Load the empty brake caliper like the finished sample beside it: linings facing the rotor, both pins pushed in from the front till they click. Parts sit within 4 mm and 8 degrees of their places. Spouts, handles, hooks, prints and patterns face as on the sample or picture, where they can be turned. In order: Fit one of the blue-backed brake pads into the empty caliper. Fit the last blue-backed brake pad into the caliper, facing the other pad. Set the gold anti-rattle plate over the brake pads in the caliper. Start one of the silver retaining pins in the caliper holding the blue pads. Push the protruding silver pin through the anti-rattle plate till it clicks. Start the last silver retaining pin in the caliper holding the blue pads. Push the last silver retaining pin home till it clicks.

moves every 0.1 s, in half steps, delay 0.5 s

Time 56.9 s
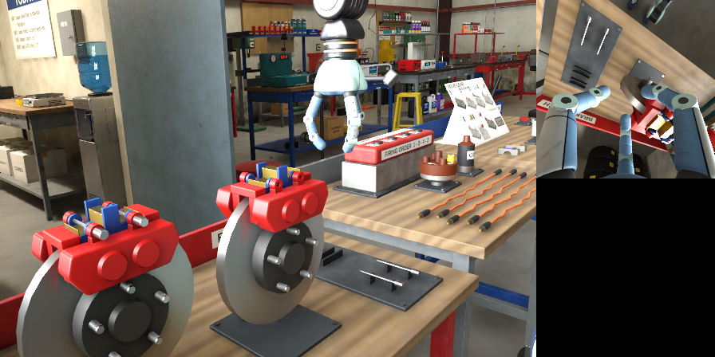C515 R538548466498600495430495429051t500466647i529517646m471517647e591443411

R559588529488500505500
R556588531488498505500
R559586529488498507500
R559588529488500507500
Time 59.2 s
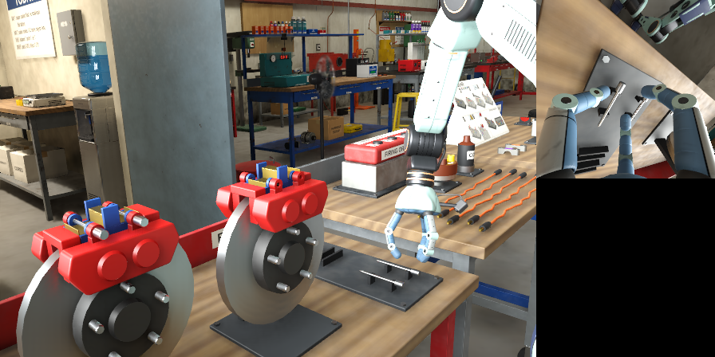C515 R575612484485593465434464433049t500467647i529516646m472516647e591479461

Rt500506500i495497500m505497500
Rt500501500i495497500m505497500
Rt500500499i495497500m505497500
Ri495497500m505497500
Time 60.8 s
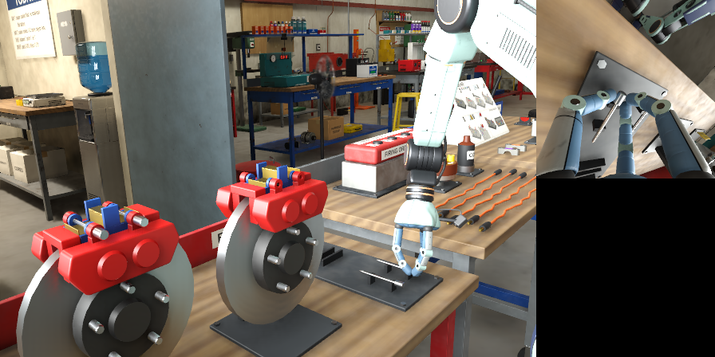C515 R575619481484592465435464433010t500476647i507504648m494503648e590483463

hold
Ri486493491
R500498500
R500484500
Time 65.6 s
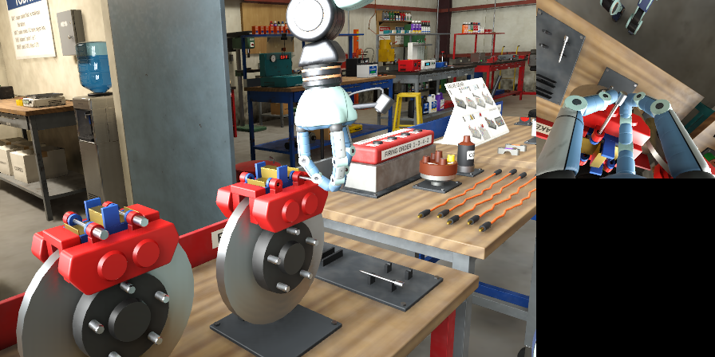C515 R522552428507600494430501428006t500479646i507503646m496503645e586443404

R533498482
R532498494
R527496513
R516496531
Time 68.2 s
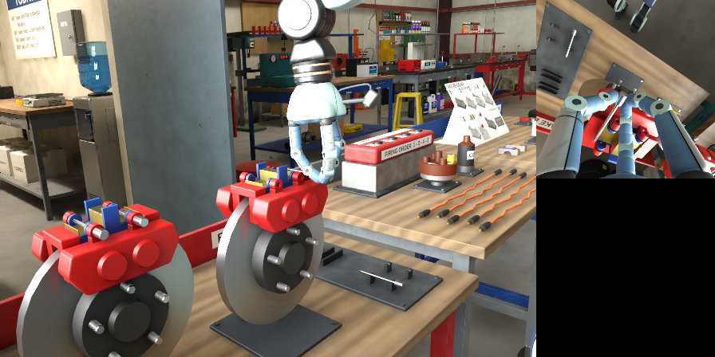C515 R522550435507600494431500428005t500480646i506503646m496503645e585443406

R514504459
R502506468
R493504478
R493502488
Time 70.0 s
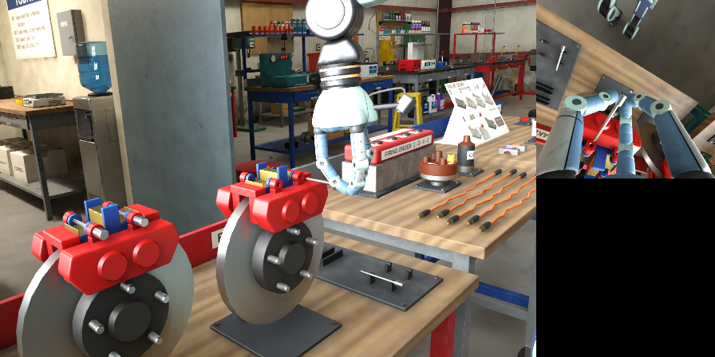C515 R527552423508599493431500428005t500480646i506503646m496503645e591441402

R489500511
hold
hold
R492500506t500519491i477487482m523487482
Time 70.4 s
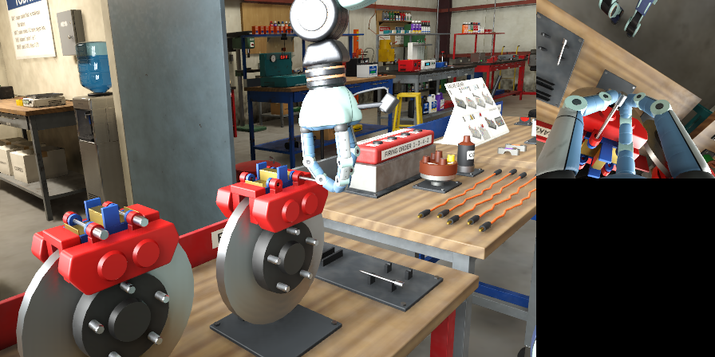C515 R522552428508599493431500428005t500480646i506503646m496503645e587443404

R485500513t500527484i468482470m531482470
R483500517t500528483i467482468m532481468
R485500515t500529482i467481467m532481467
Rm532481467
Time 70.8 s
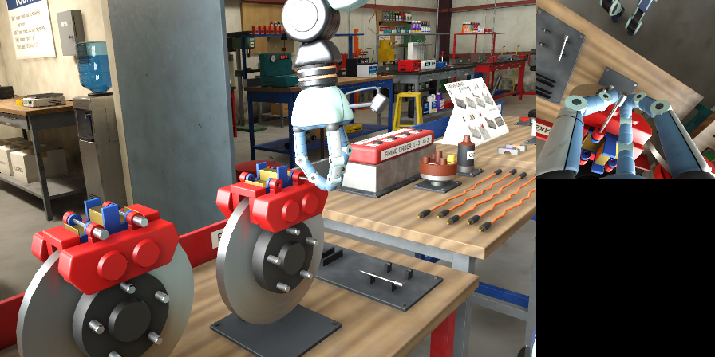C515 R521552429508599493431500428005t500480646i506503646m496503645e585443405

R494500506t500528483
hold
hold
Rt500515493i481489486m518489486
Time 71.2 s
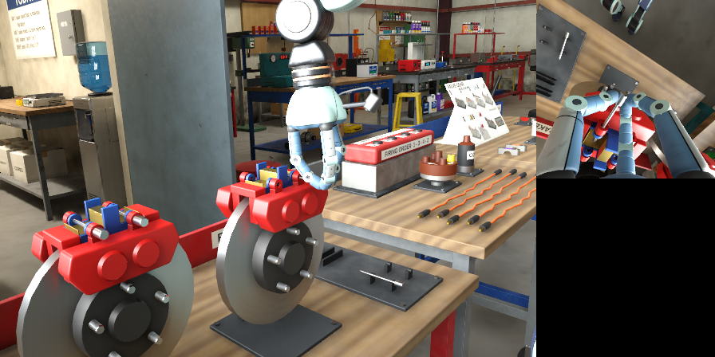C515 R519552431508599493430501428004t500480645i506503645m496503645e582445406

Rt500501500i499500500m501500500
Rt500498500i502501500m498501500
Rt500496500i503502500m496502500
Rt500492500i510506500m488506500
Rt500491500i512508500m486507501
Rt500496500m488506501
Rt500503500
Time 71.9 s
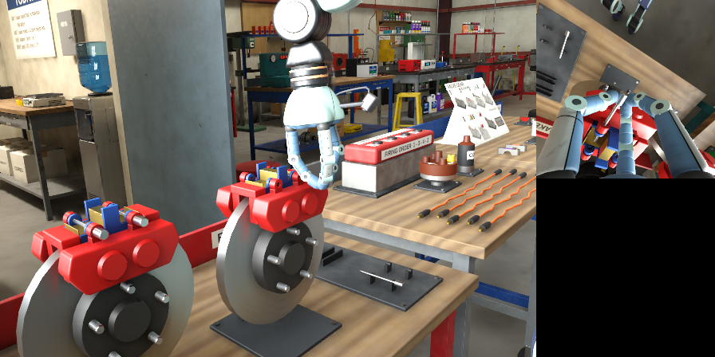C515 R518552432508599493430500428008t500478646i508504646m496504646e582445407

Rt500507500i502501500m497502500
hold
hold
hold
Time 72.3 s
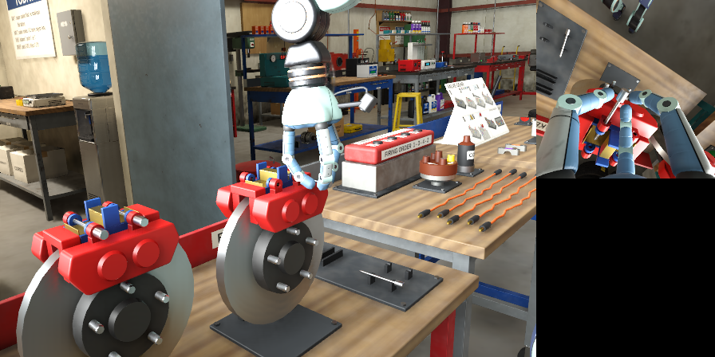C515 R518552432508599493431500428030t500470646i517510646m484509646e582445407

R506500492504496502500
R515500487506490506500
R519498483506488508500
R519498481506488508500
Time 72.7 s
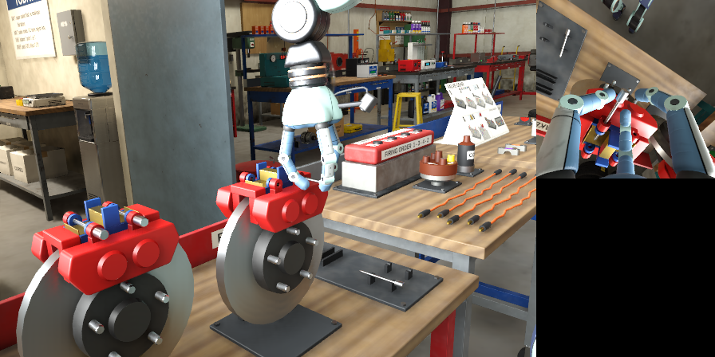C515 R518552432508599493431500428031t500476646i521512646m480512646e582445407

R519500481508486508500
R517500483508486508500
R511498485506486506500
R505500486504486504500
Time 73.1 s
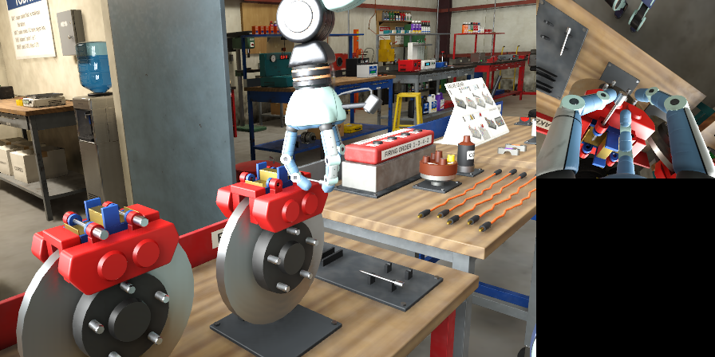C515 R520552430504600497435500424031t500476646i521512646m480512646e587443404

R497500488504486502500
R495500488504486502500
R493500490502486502500
R492500494502488502500
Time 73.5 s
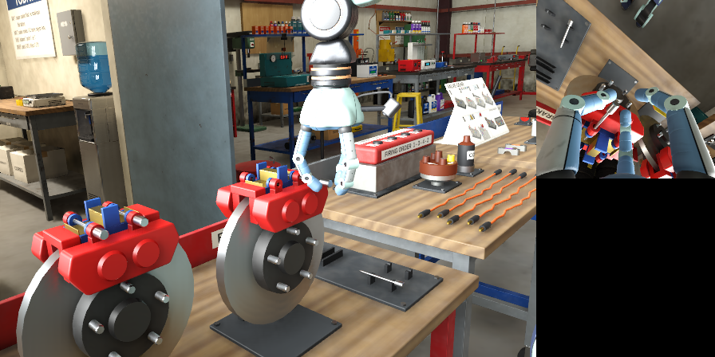C515 R524551426498600502443501418031t500476646i521512646m480512646e593440401

R488500505
R483500515
R479502521
R473500527t500498501
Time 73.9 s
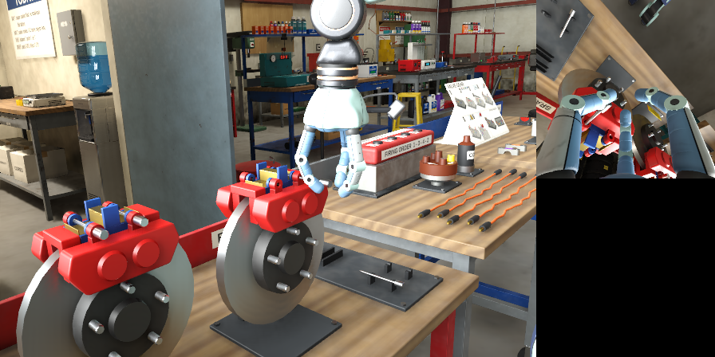C515 R523551424496600504452502413031t500476646i521512646m480512646e595440400

R462500532t500496502
R460502532t500495502
R466500528t500495502
R471502526t500495502
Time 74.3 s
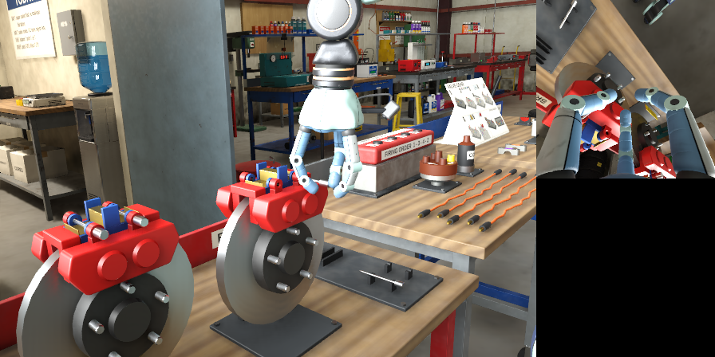C515 R521552425496600504455502411030t500479645i521512646m480512646e592441401

R473502523t500494502
R475502521
Rt500494502
hold
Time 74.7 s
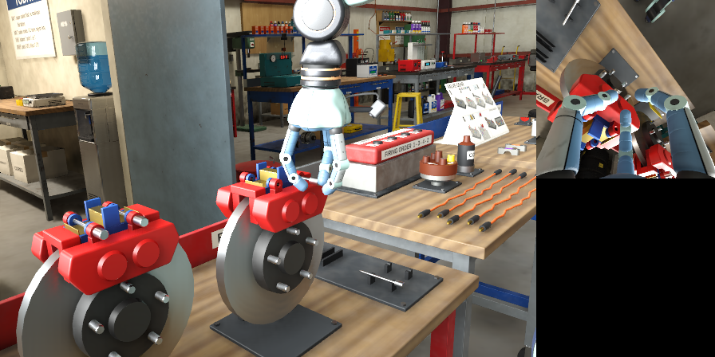C515 R516551430496600505454502411030t500478646i521512646m480512646e587442403

hold
R496498500498496500500t500482502i508505500m491505500
R511494489496496498500t500479502
R541492488494500494500t500480501
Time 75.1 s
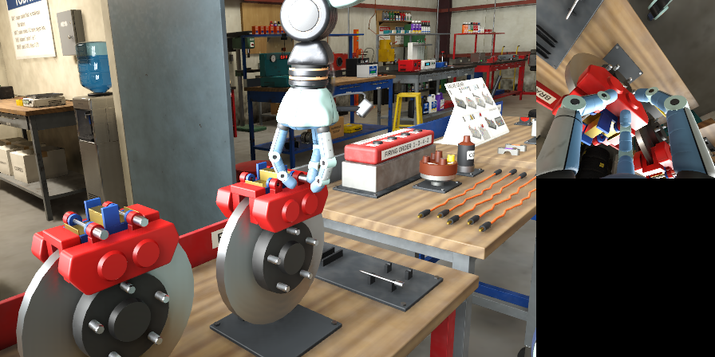C515 R513552432496600505454502411030t500478646i521512646m480512646e585443404

R570490498492504494500t500493500
R581492526494508496500t500505499
R581498554498512498500t500509499
R580506568498512500500
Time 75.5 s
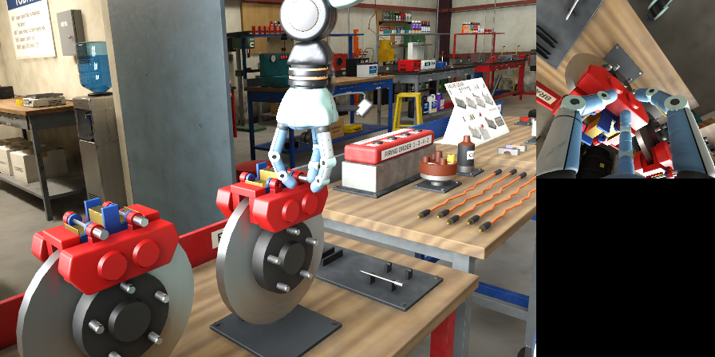C515 R513551432497600504454502411041t500470647i524514646m476514646e586443404

R578516570496512500500t500504500
R573532568494514502500
R565552566492512502500
R553572559488510503500
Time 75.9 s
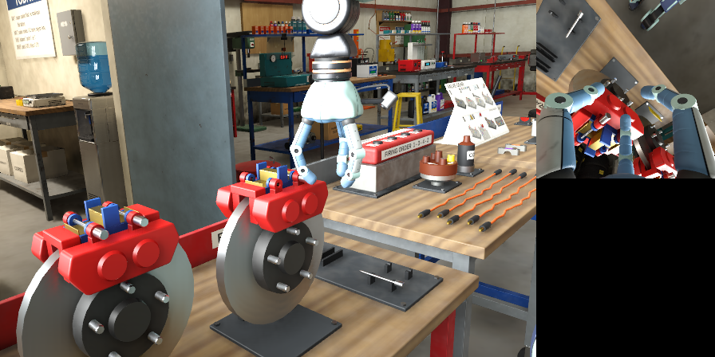C515 R530550437500600500449500414053t500463647i529517646m471517646e595440402

R541584552484510505500
R538592548482508507500
R534594544484506507500
R532596542484508507500
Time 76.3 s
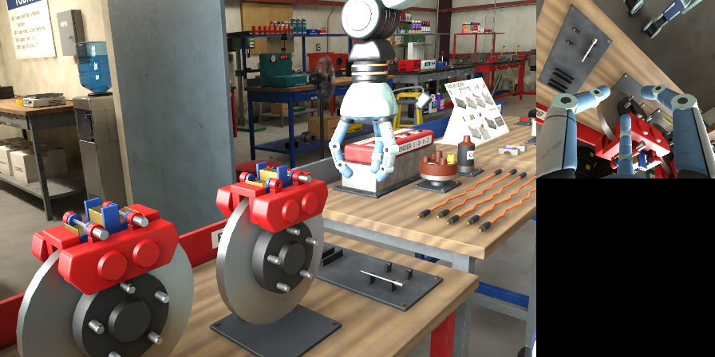C515 R545555450498600495442495419051t500466647i529517646m471517646e596441405

R530594542484508507500
R530594540484506507500
R526592535486506505500
R519588525490504503500
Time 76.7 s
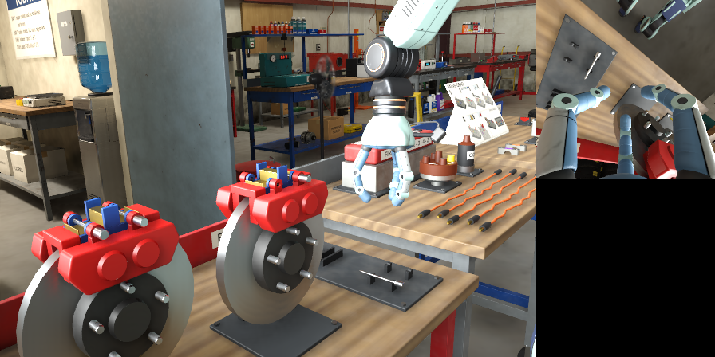C515 R554574460493598482437482424051t500467647i529517646m471517646e588449424

R511580515494504504500
R506558506
R502536502
R500518500
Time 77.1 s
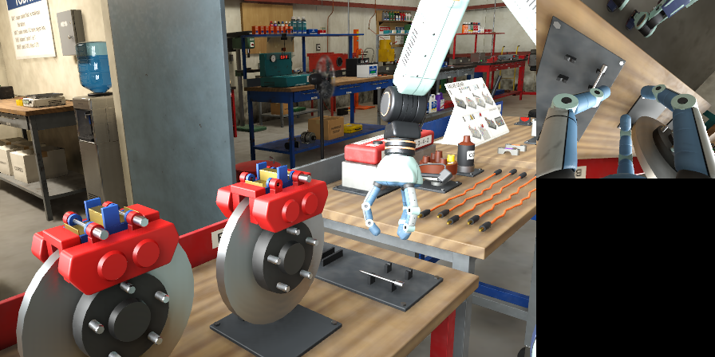C515 R561595469487594469435468431051t500467647i529517646m471517646e585464446

hold
hold
hold
hold
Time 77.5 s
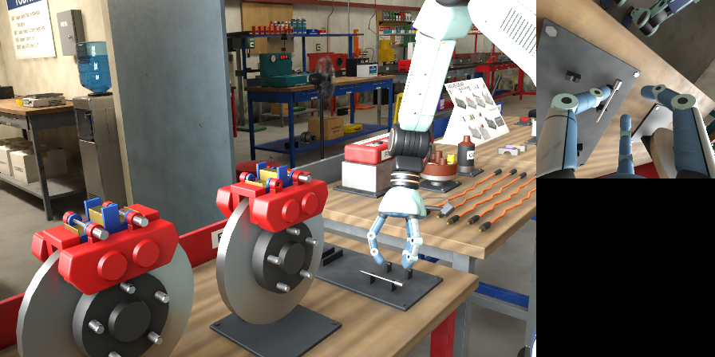C515 R563610472484592465434464434051t500467647i529517646m471517646e584475455

hold
hold
R500510498500498500500t500506500i496498500m504498500
R498520494
R497526490500498500500t500506500i496498500
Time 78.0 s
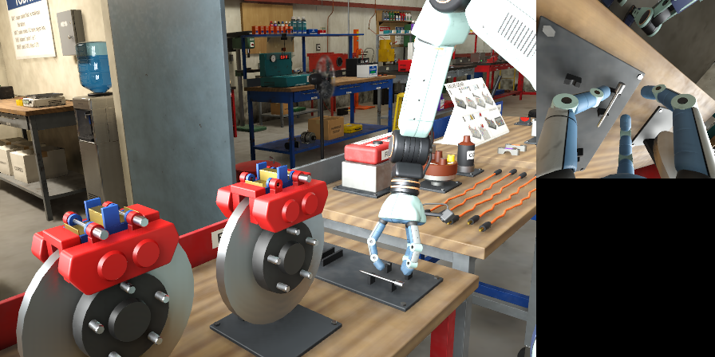C515 R563611471484593466434464434051t500467647i529517646m471517646e583475455

R497530488t500506500i496498500m504498500
R496524492t500506500i496498500m504498500
R498514496t500506500i496498500m504498500
Rt500506500i496497500m504498500
Rt500500499i496497500m504498500
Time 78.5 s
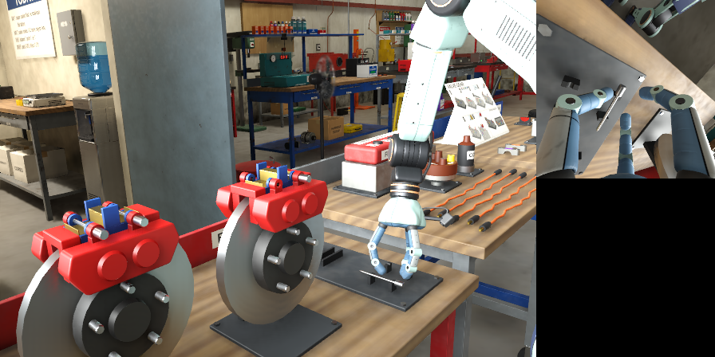C515 R563615470485593466435464433042t500473647i525515646m474515646e582477457

Rt500499499i496497500m504498500
Ri496498500m504498500
Ri496498500m504498500
Ri496498500m504497500
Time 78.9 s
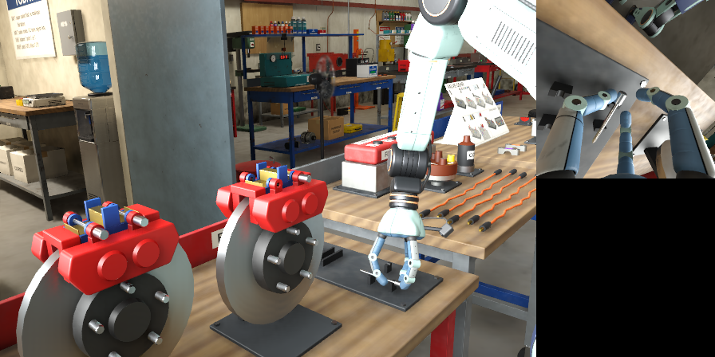C515 R563619469485593466435464433031t500478647i521512646m478513646e581480458

Ri496498500m504497500
Ri496497500m504497500
Ri496497500m504498500
Ri496497500m504498500
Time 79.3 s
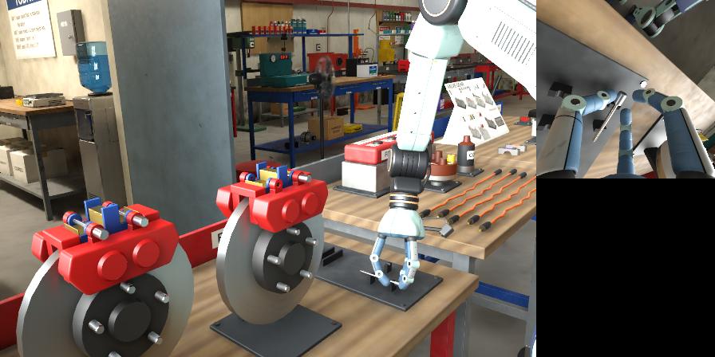C515 R562619469485593466435464433025t500477647i516509646m483510646e581480458

Ri495498500m504498500
Ri495498500m504497500
Ri495497500m504497500
Ri496497500m505497500
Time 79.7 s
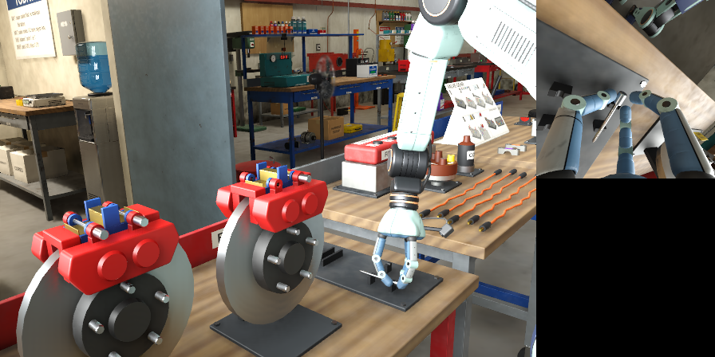C515 R562619469485593466435464433018t500477647i512507647m487507647e581480458

Rm505497500
Rt500506498i493496495m506496496
Rt500510496i487493491m511493491
Rt500513494i483491487m515492488
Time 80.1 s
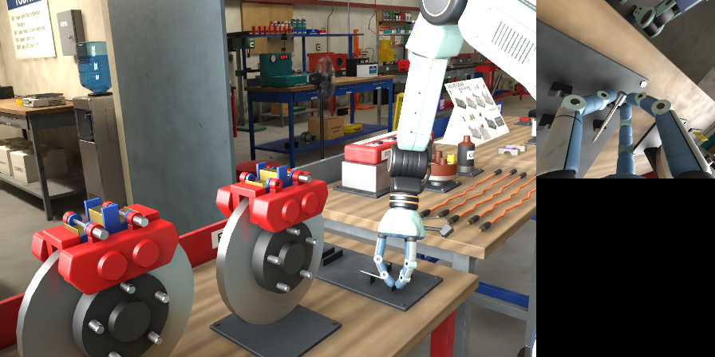C515 R562619469485593466435464433011t500477647i507504647m492505647e581480458

R500498500t500512495i485492489m514493490
R500486500i485492490m514493491
R500468498
R498446492502500500500
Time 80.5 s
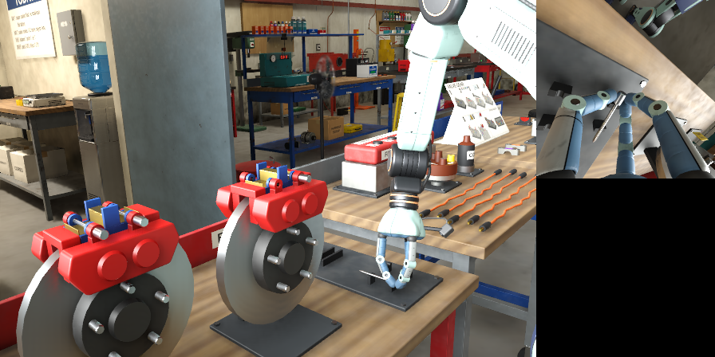C515 R562619469485593466435464433007t500478646i506502647m494503646e581480458

R495426486504500498500
R491416472508500494500
R488410457512500493500t500513495i484491489m515492490
R485408451514502493500t500514494i482490487m517491488
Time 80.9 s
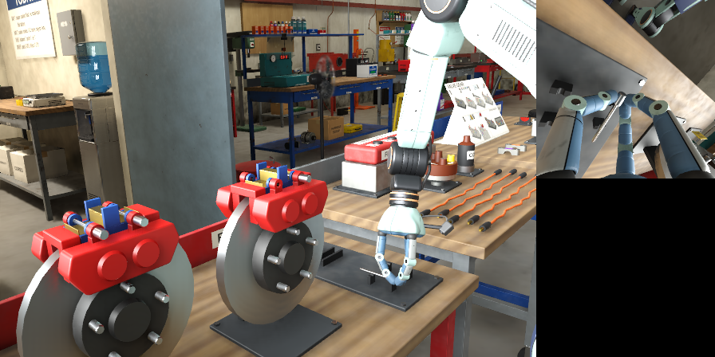C515 R562614469485593466435465433006t500479646i505502646m494503646e582477456

R485410451512502493500t500516493i480489485m519490486
R485410451512500493500t500517492i479488484m520489485
R485410451514500493500
R485410451514502493500
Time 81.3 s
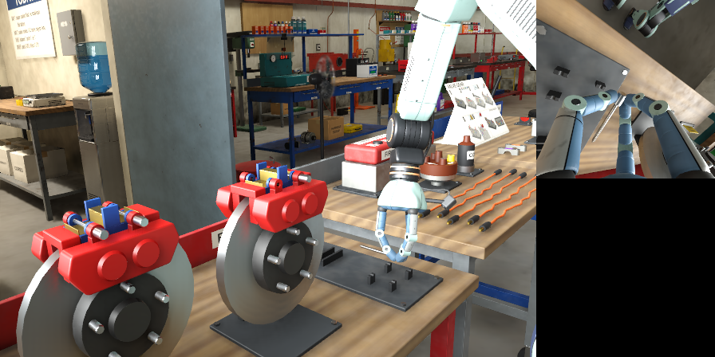C515 R561597463488595472434471431006t500479646i505502646m494503646e584461441

R485410449512502493500
R479414447512500493500
R471422442510500493500
R457436436508502492500
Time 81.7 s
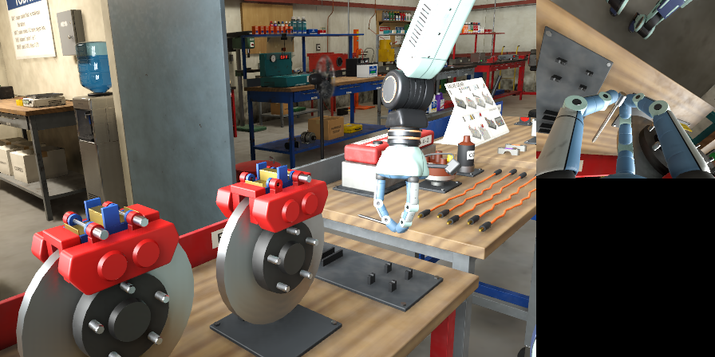C515 R557577453493598484432483429005t500480646i505503646m494503646e590446418

R446450431504502492500
R438466429500500492500
R430482428498500494500
R424498428494500496500
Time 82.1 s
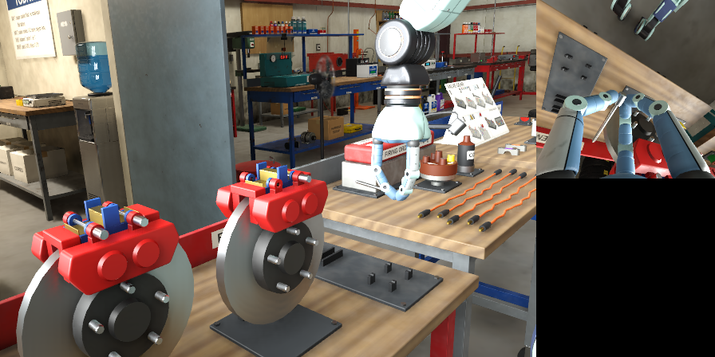C515 R551556440499600495430496428005t500480646i505503646m494503646e602439399

R424506430492500496500
R431508438494500496500
R441508447494500498500
R456506462494502498500
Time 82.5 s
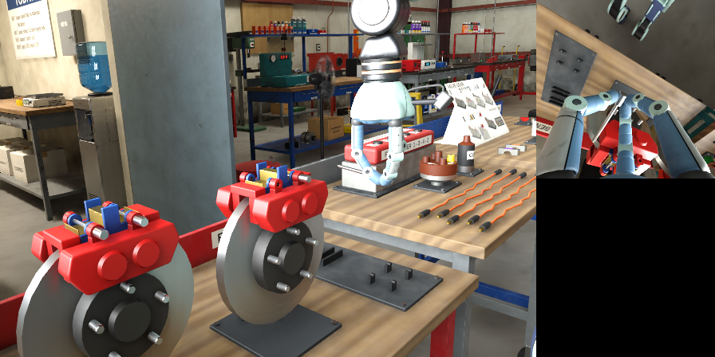C515 R537550424504600498430501429005t500480646i505503646m494503646e603438397

R473504477
R487502489t500513494i482490487m517491488
Rt500511496i485492490m514492491
hold
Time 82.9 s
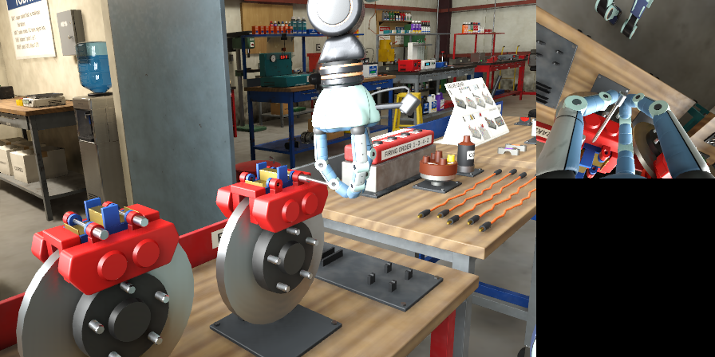C515 R525551412507600495430501428005t500480646i505503646m494503646e592441400

R500502500
Rt500511495
hold
hold
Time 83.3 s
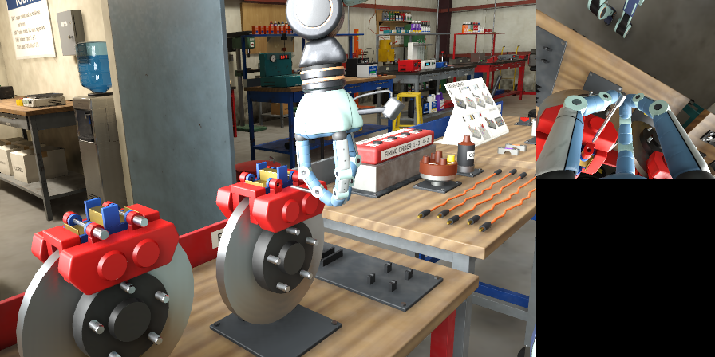C515 R521552409508599493430501429006t500479646i505503646m494503646e588441400

R491498510498496500500
R481498519498494498500
R479500523
R479500523500498500500
R479498521
